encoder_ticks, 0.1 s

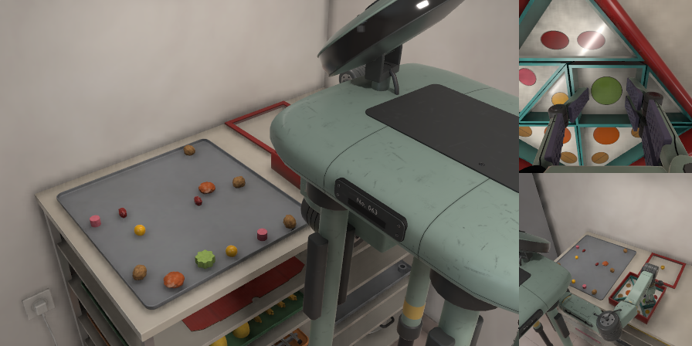R joints 100 100 -87 103 -80 91 49, 557 -371 35, 0 -1 -100, -72 -70 0, 55. Torso joints 586. Base. Camera -371 615 868, 68 -49 -55, -59 -81 -1
3191,3190,1059,3223,1142,3079,2606,55,586,0,0,2048

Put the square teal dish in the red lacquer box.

3192,3187,1056,3225,1139,3076,2607,57,586,0,0,2048
